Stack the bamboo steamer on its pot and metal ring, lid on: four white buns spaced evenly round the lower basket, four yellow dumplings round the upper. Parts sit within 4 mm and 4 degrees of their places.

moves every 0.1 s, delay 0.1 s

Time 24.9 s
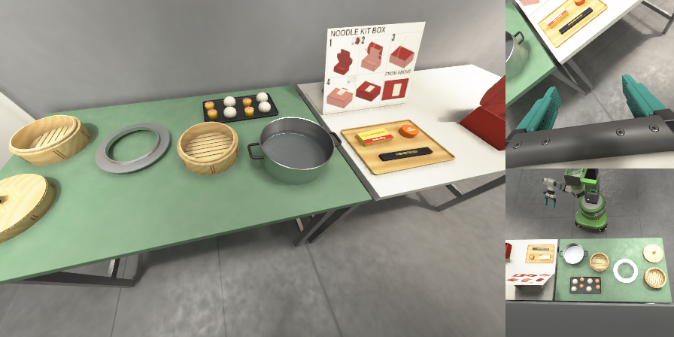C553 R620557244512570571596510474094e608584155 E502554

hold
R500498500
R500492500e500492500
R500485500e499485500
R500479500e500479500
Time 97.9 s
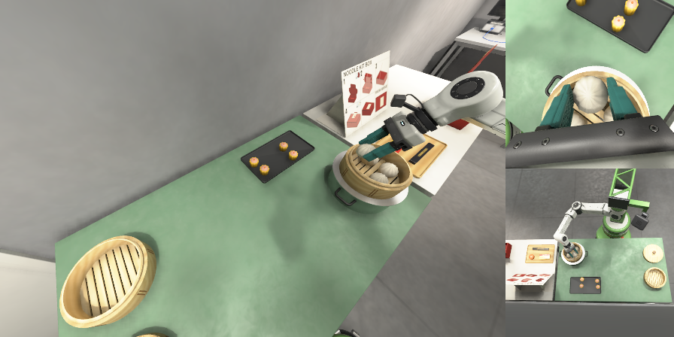C553 R586598342448585508515500599051e638548258 E476552

hold
R500500500
hold
R501501500
R501505500
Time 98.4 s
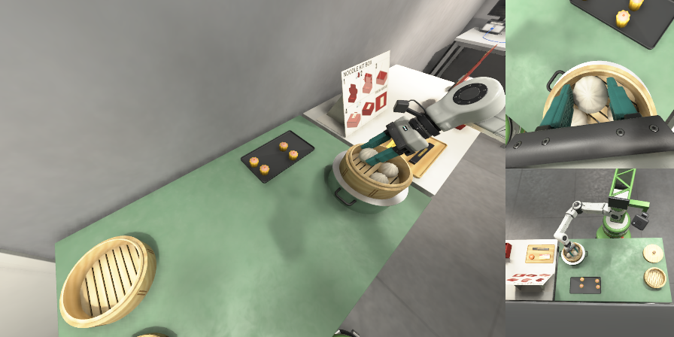C553 R588599340447585508514500599051e639549255 E476552

R501511500
R501519501
R501525501
R500524500
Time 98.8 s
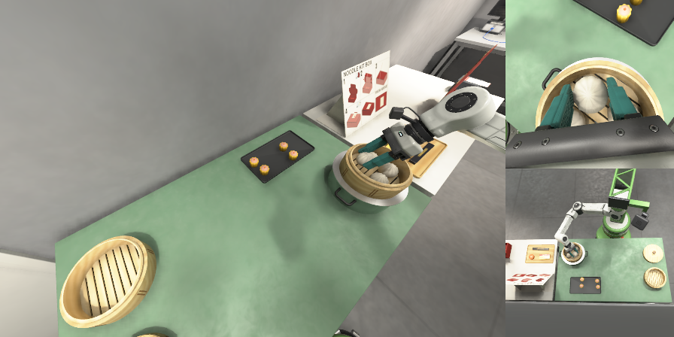C553 R588606340447585508514500599051e638551255 E476552

R500520499
R500514500
R500510500500500500510
R500505500500500500508
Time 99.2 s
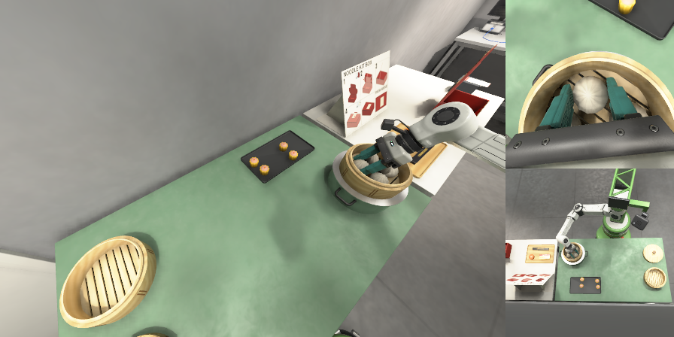C553 R588613340447585508514500599051e637556255 E476552

hold
hold
hold
hold
hold
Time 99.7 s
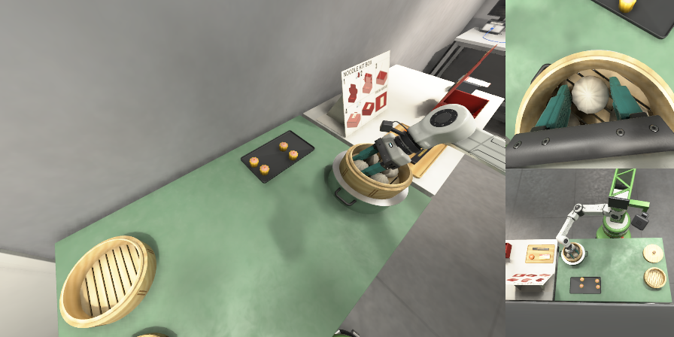C553 R588615340447585508514500599059e637557255 E476552

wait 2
R500491500
R499480500
R497467499
R491461497500500500497
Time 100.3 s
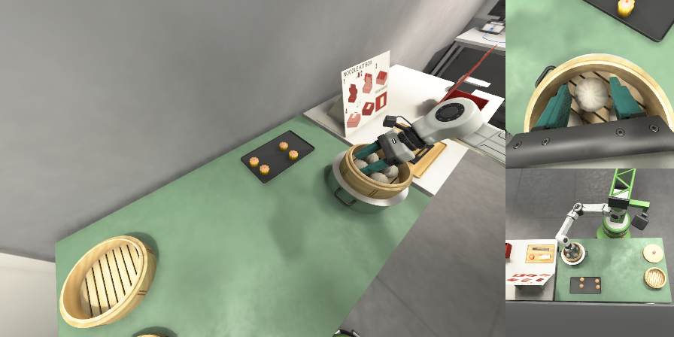C553 R588609340447585508514500599059e637555255 E476552

R475470492
R458484487
R450494485
R449498485
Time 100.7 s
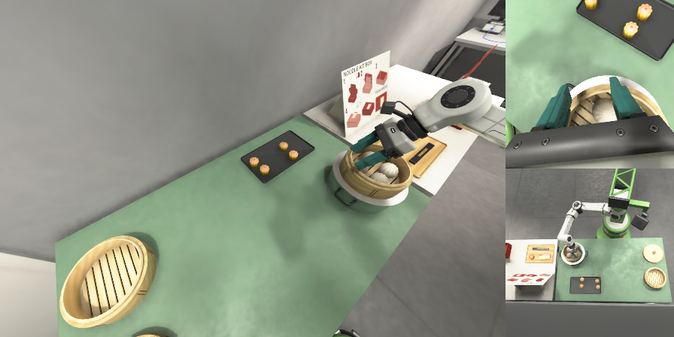C553 R575598336448585508514500599056e639549256 E476552

R448501485500501500497
R448502484
R449503484500501500497e491505518
R449504484
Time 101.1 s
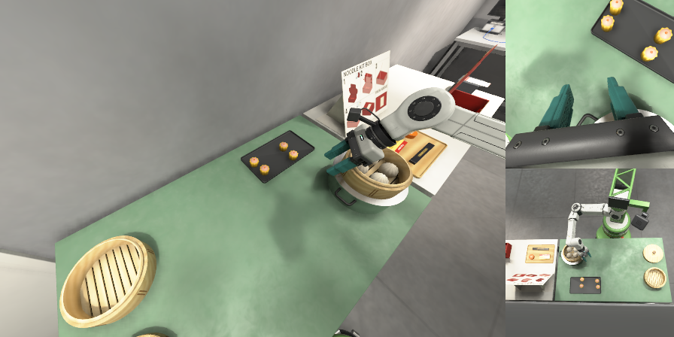C553 R552599329448585508516500599050e637549261 E476552

R449504485500501501497
R449504485
R449505484
R449505484500501500500
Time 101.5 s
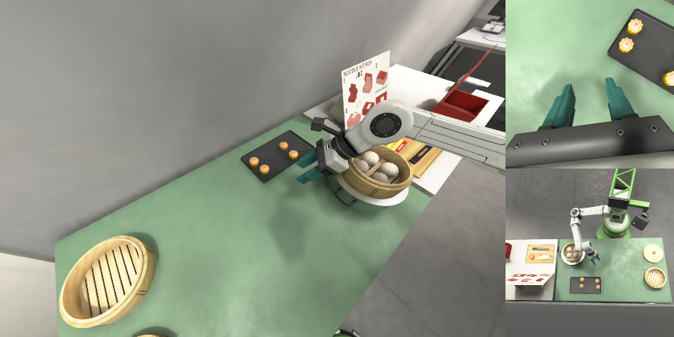C553 R530601323448585509517500599047e631550271 E476552

R449505485
R450506485500501500500
R450506485e464509533
R449506485500501500500
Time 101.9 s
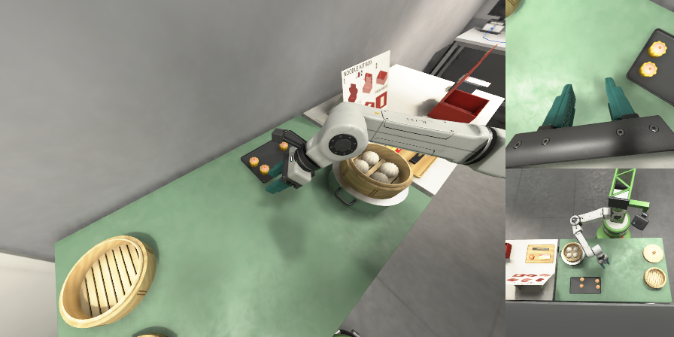C553 R508603316448585510518500598047e619551287 E476552

R449506485
R449507485500501500500
R450507485
R449507484500501500500
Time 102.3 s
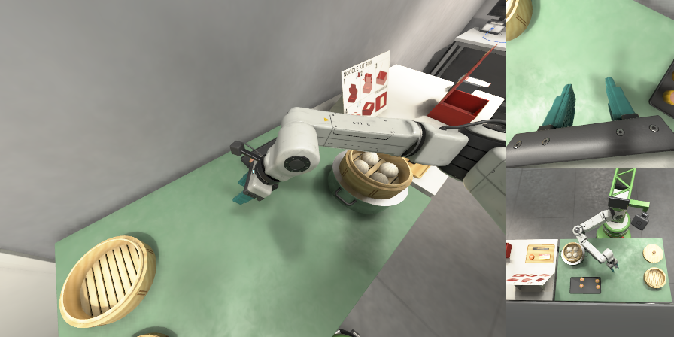C553 R485607309449585510519500598047e601555300 E476552

R450506484
R449506485501501500500
R450507485
R449507485500501500500
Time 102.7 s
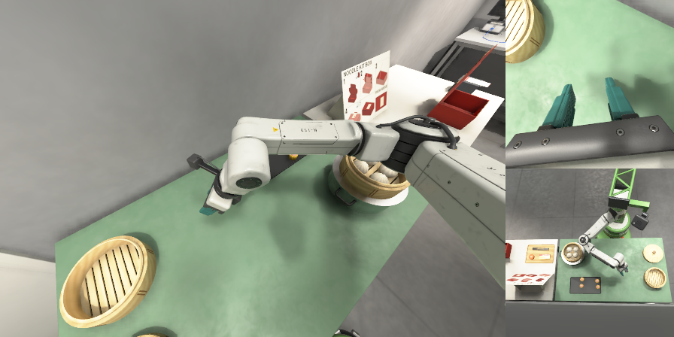C553 R463610303449585511521500598047e577559309 E476552

R449507485
R449507484500501500500
R450506485
R450507485501501500500
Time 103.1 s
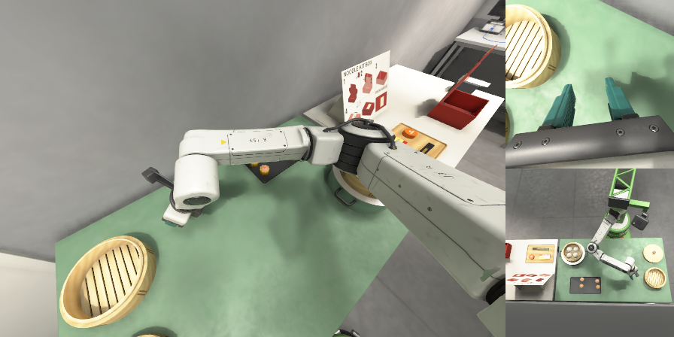C553 R443613297450586511522500598047e553562311 E476552

R450507485
R449507485500501500500
R450506486
R453506486
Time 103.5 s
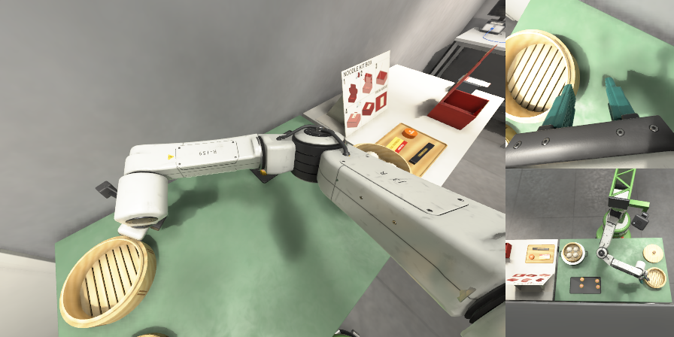C553 R421616290451586512523500597047e529562308 E476552

R462504489
R472502492
R485500497
hold
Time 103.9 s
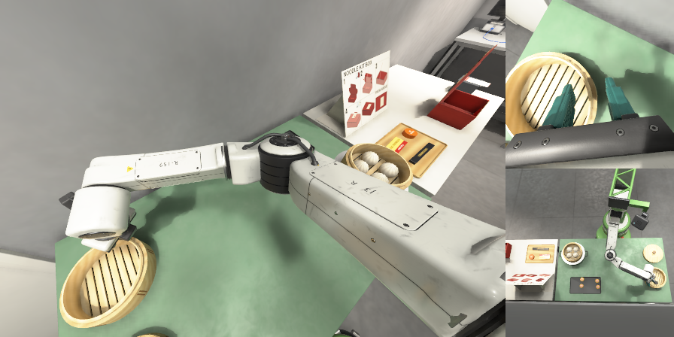C553 R403619284451586512523500597047e513562301 E476552

hold
hold
R501506500
R502514500
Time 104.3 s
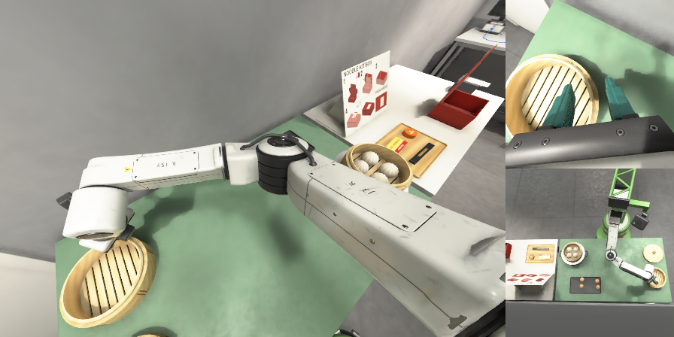C553 R403618285450586512523500597047e512562300 E476552

R501521500
R501525500
R500524500
R500519500
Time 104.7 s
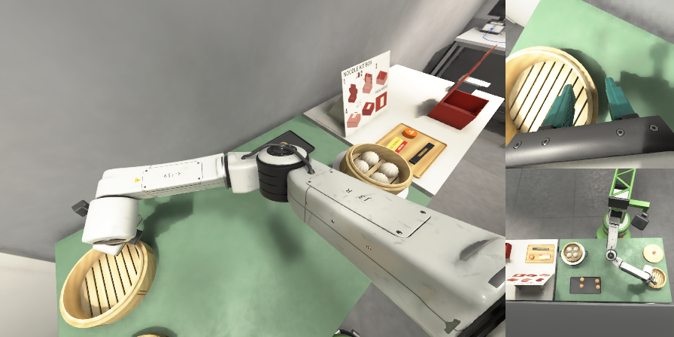C553 R404628285450586512523500597047e512566299 E476552

R501514500
R500510500
R500505500
hold
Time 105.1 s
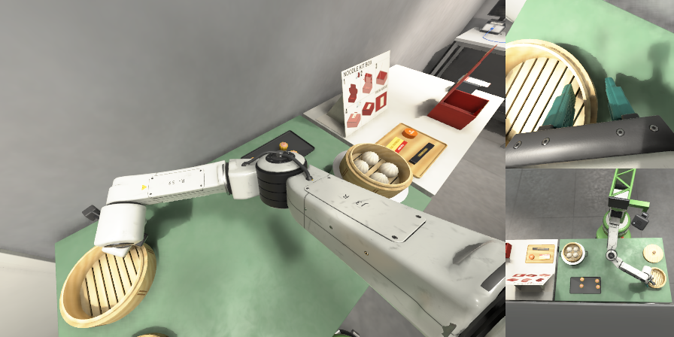C553 R403634285450586512523500597047e512569297 E476552

hold
R500499500500500500492
hold
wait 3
R500500500500500500492
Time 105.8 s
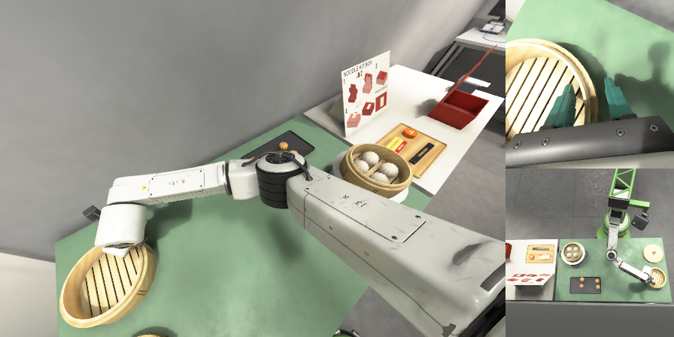C553 R403634285450586512523500597040e512569297 E476552

hold
R500500500500500500492
hold
R501500499500500500492
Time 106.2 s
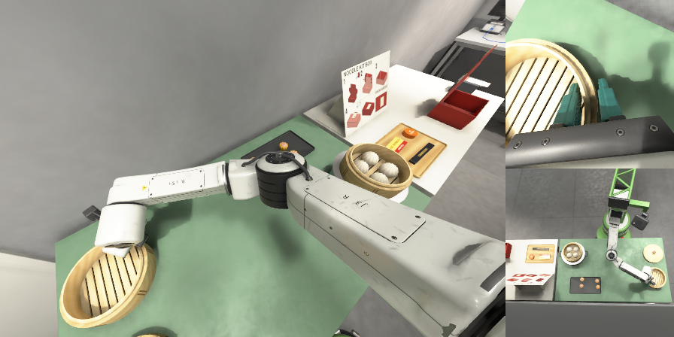C553 R403634285450586512523500597024e512569297 E476552

hold
R500500500500500500492
hold
R500500500500500500492
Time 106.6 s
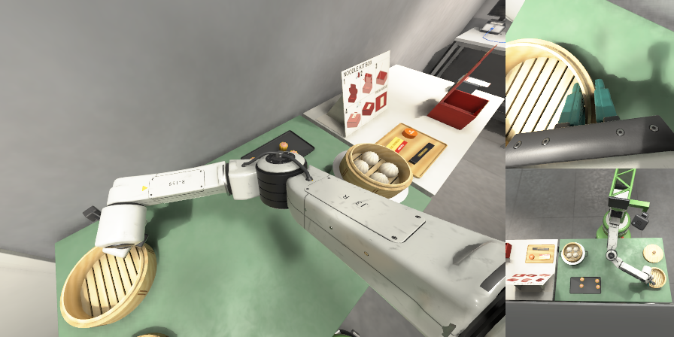C553 R403634285450586512523500597019e512569297 E476552

hold
hold
R503492501
R508485502
R522480505499502501500
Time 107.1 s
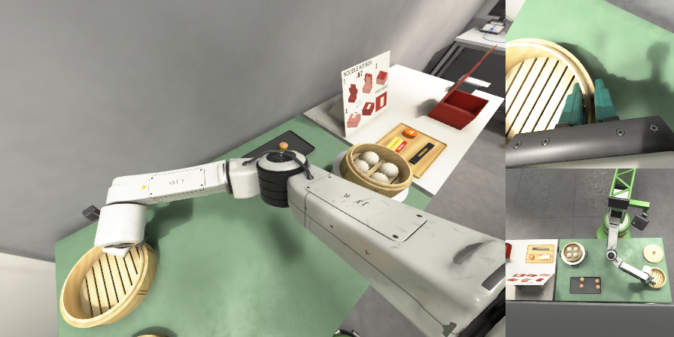C553 R405632285450586512523499597019e513569297 E476552

R537480508499503500500
R546480511500505500500
R550481512500507500500
R552483512499509500500
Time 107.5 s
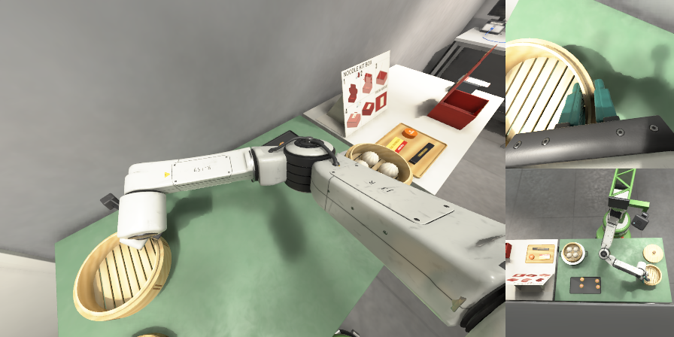C553 R421624289451585516529499596019e526567304 E476552

R552484512499511500500
R552484512499513500500
R553483513500513499500
R553484513500513499500
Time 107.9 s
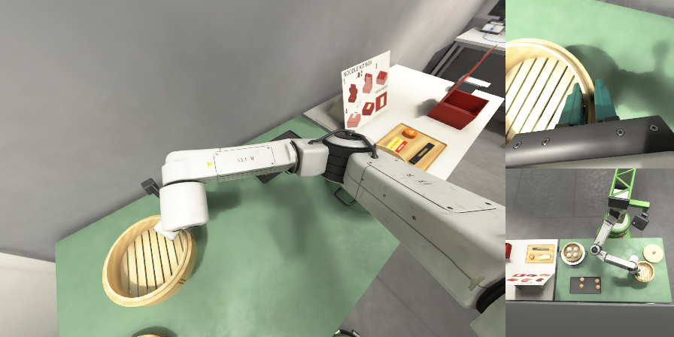C553 R443617294453585523545500589019e546566309 E476552

R553485513499514500500
R553486513499514500500
R554486513500514500500
R554486513500514500500
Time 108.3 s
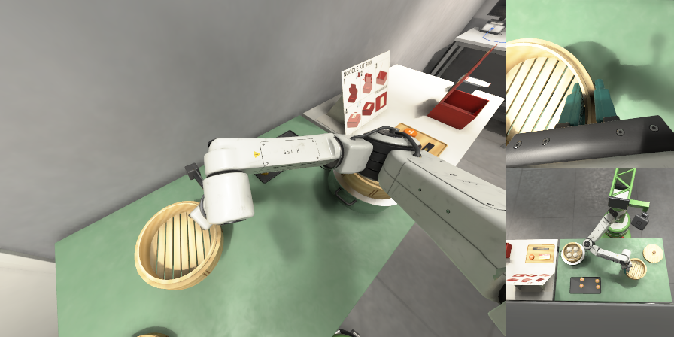C553 R466611300459586532562500579019e566565309 E476552

R553486513499513500500
R553486513499513500500
R554486513500514500500
R554486512500514500500
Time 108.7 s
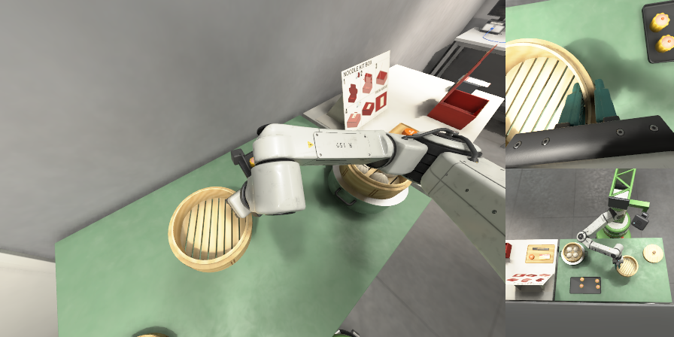C553 R490605306466585539576500565019e587563304 E476552

R554487512499514500500
R554487513499514500500
R554488513500514500500
R554488513500513500500
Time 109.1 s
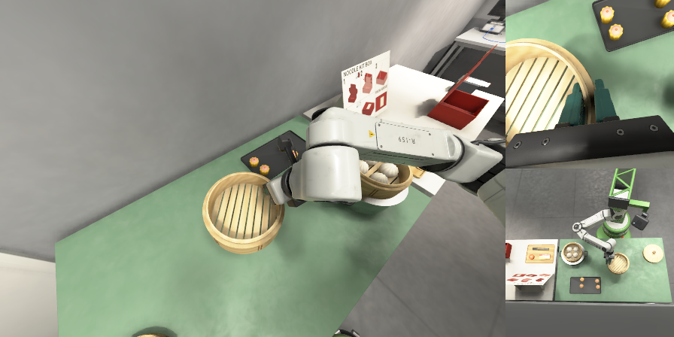C553 R513599311475586545588500548019e607559294 E476552

R555488512500513500500
R555489512500514500500
R554489512500514500500
R553490512499513500500
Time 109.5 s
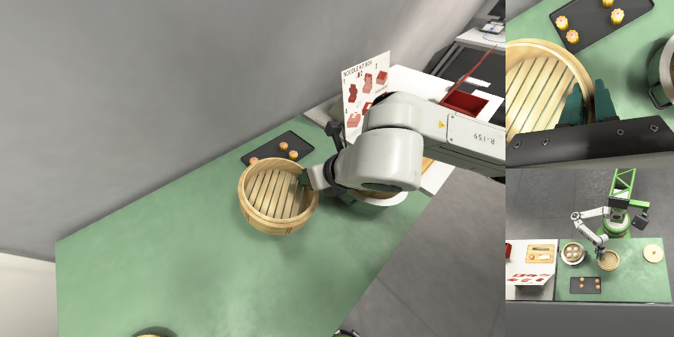C553 R537595317485586550596500529019e626554278 E476552

R554490512500513500500
R555490512500514500500
R554491511500514501500
R555492512500513500500
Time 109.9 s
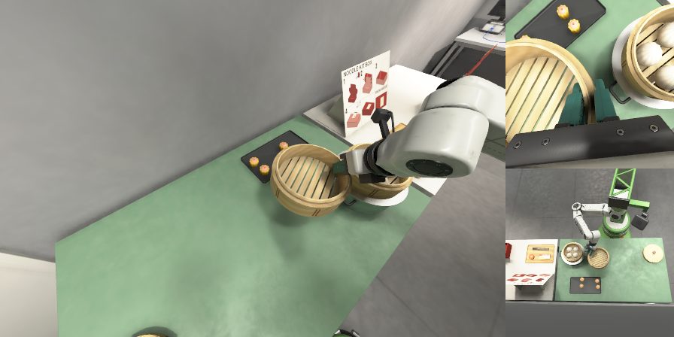C553 R561591322495586551600500509019e637549260 E476552

R555493512500513500500
R555493512500514500500
R554494511500513500500
R554496511500511500500
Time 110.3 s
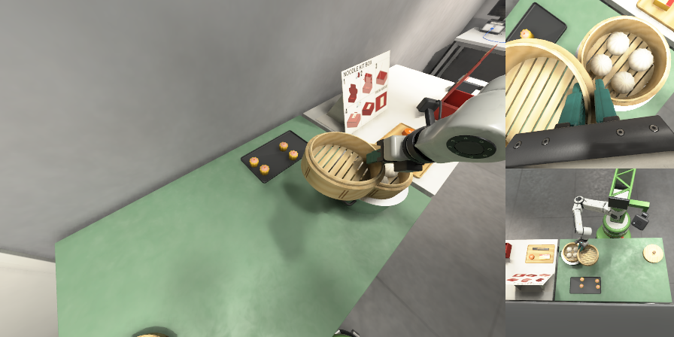C553 R585588327506586551599500489019e643546244 E476552

R554498511501510501500
R554500511501508501500
R551503511500505500500
R540505509500503500500
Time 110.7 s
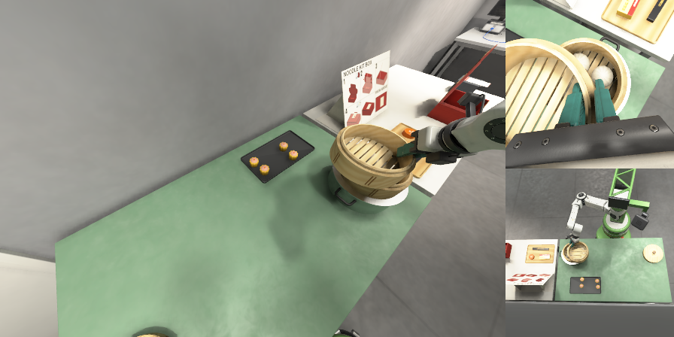C553 R608588332512586550597500476019e645545234 E476552

R528506505
R514504502
hold
hold
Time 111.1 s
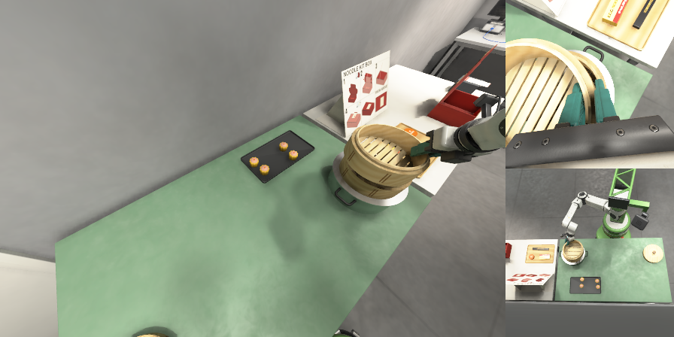C553 R619590334513586550597500474019e645546230 E476552

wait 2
R500499500
R504501501
R510504503
R514510503
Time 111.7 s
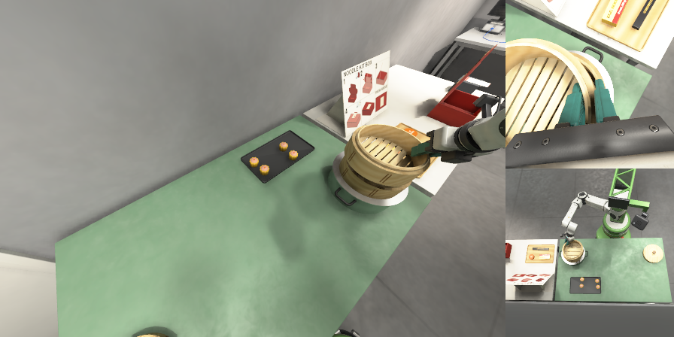C553 R620590335513586550597500475019e645546230 E476552

R513516503
R508517502
R503514501
R500509500500500500517
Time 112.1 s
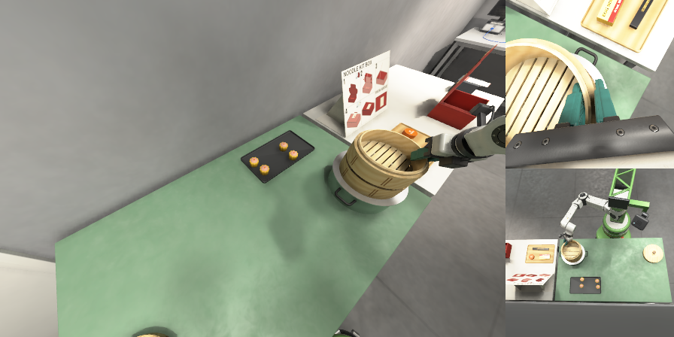C553 R625597336513586549597500474019e644550229 E476552

hold
hold
hold
hold
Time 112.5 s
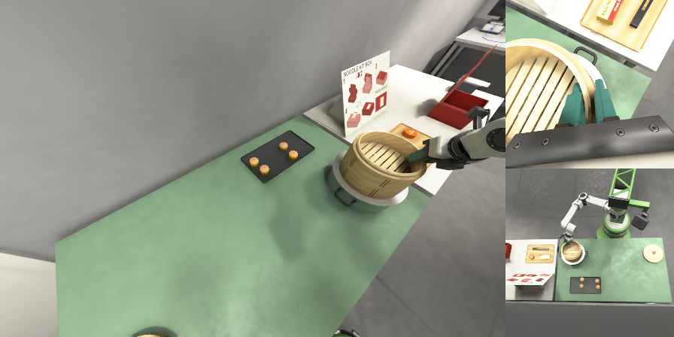C553 R625598336513586549597500474021e644551229 E476552

R500500500
hold
hold
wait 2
R500491500
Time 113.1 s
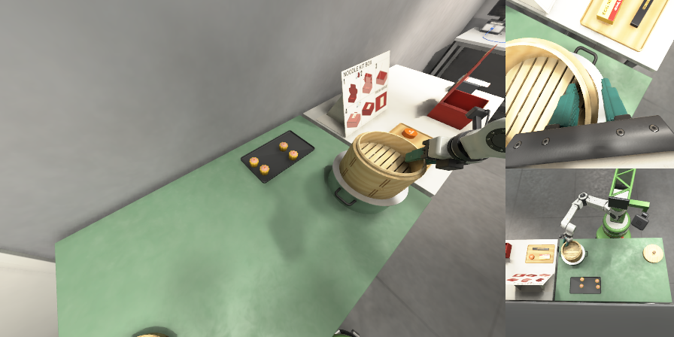C553 R625599336513586549597500474036e644551229 E476552

R499480500500500500510
R495469503
R489463507
R475468515
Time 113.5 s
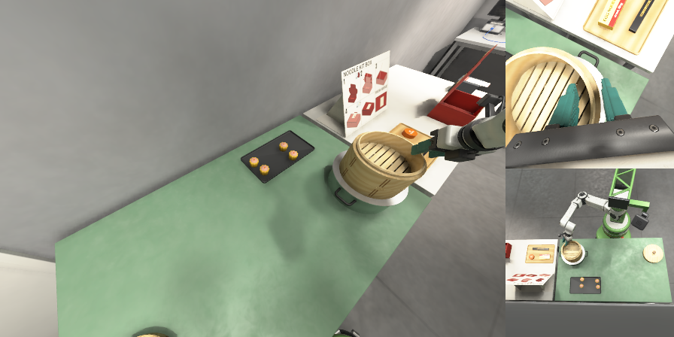C553 R623589337513586549597500474036e645546230 E476552

R462479523
R455489527499499500500
R454494528498499501500
R454498528498499501500
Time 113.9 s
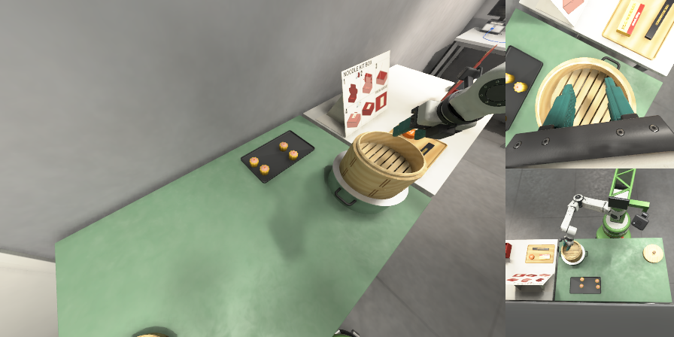C553 R607581347512587549597500475046e644539246 E476552

R454501528
R454504527499499500500
R454507527498499500500
R454510527498499500500
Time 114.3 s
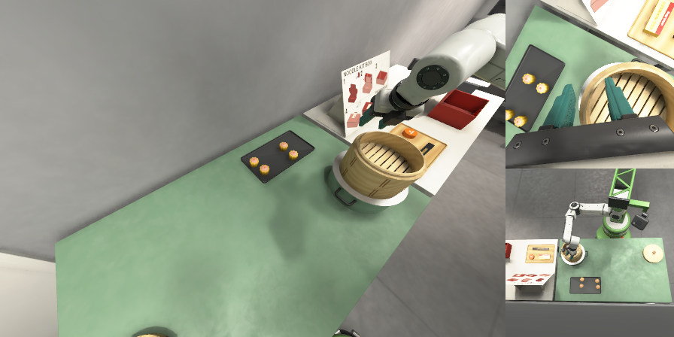C553 R586582359511588546597500476046e636538267 E476552

R455512527499499501500
R456515526499498501500
R457518526
R458521525499499500500
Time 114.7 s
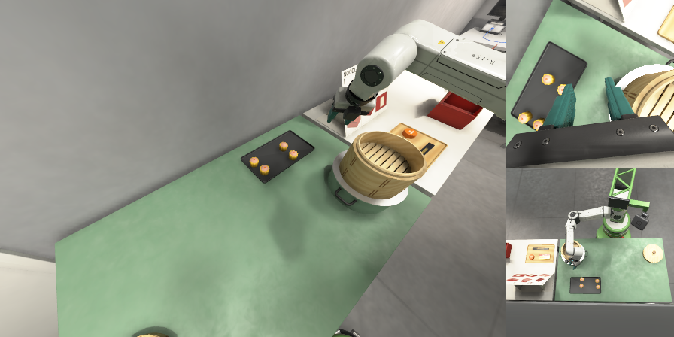C553 R567588371510589544598500478046e623539286 E476552

R459524524498499500500
R461528523
R463532522499499501500
R467536520499499501500
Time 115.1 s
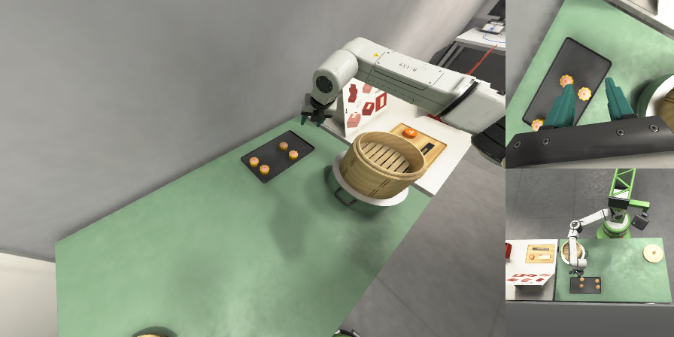C553 R549599381509590542598500479046e607543299 E476552

R469540518499498500500
R474542515
R478543513500499501500
R485537509
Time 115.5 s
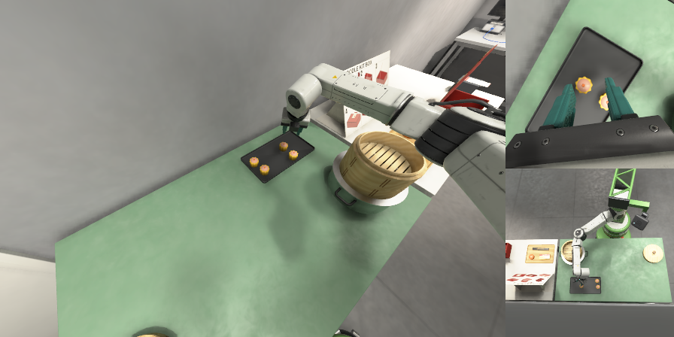C553 R536617388508591540598500481046e591551306 E476552

R491527505500500500500
R497513503
hold
hold
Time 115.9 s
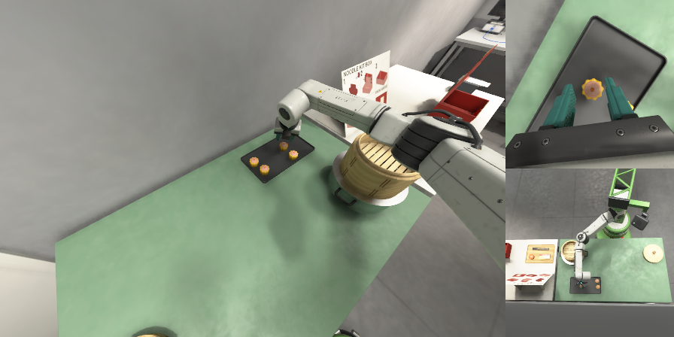C553 R533627391508591540598500481046e584557308 E476552

hold
R501508500500498500500
R501516500500497500500
R501521500
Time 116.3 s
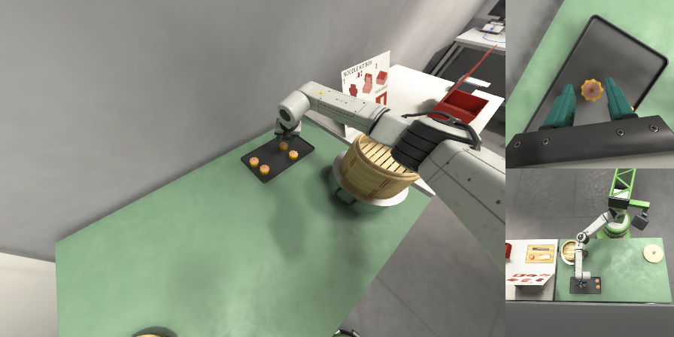C553 R533629391507591540599500483046e584557308 E476552

R500521500500499501497
R500518499500499500496
R500511500
R500506500
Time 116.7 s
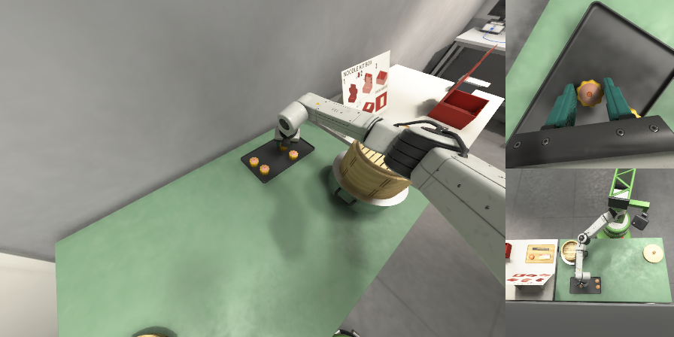C553 R533637391506591540599500485042e582562307 E476552

R500502500500500500497
hold
R500499500500500500497
hold
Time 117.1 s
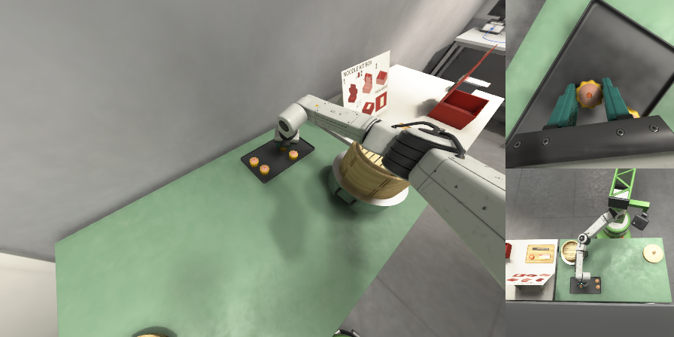C553 R533639391506591540599500485037e581562307 E476552

hold
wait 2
R500499499500500500497
R500499499500500500496
R500500500500500500509
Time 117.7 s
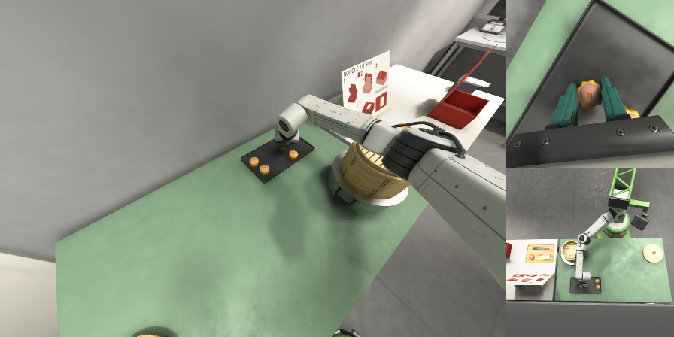C553 R533638391506591540599500485035e581562307 E476552

R500500500500500500497
R500499500500500500496
R500498500500500500509
R500498500500500500509
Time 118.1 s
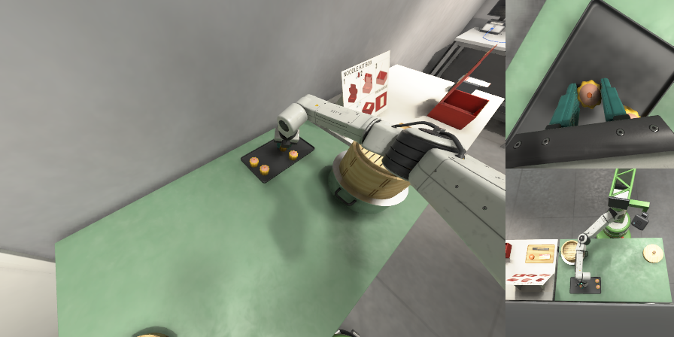C553 R533638391506591540599500485034e581562307 E476552

R500498500
hold
R500499499500500501497
hold
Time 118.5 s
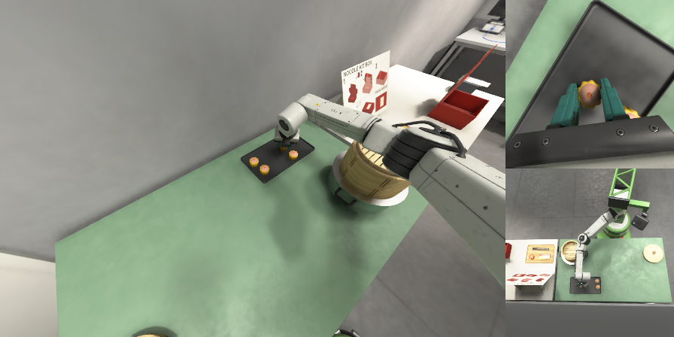C553 R533638391507591540599500485034e581562307 E476552

hold
R500500500500500500509
R500500500500500500497
R500499500500500500496
R500499500500500500509
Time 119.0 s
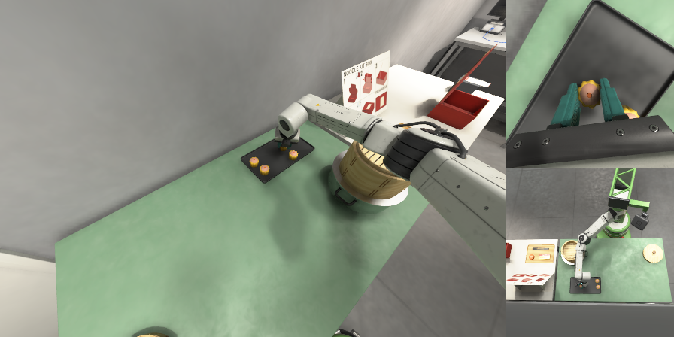C553 R533638391506592540599500485032e582562306 E476552

R500499500500500500509
hold
R500498500501500500497
R500492500
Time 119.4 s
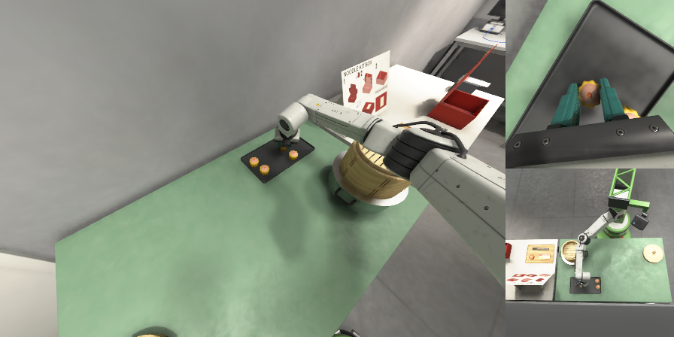C553 R533638391506592540599500485032e582562306 E476552

R501483499
R504470496499500500509
R508459493
R513454488500500500497
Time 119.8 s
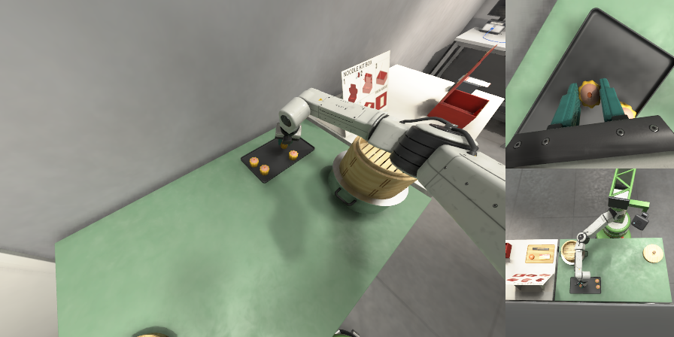C553 R534631390506591540599500485031e585559307 E476552

R518454483
R522456479
R525459476499500500509
R527462474
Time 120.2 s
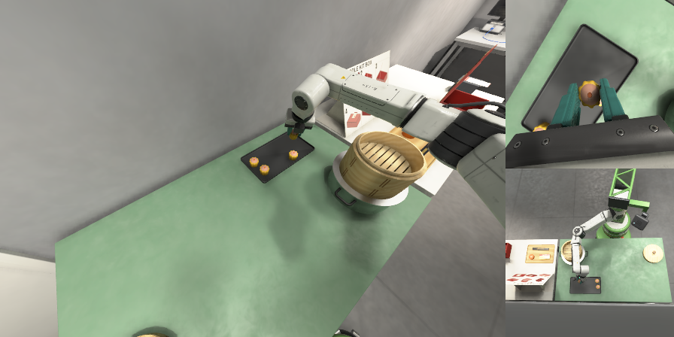C553 R541611383506591541599501485032e598550303 E476552

R529464473
R531467471500500500497
R532469470500500500509
R533471469e532489471
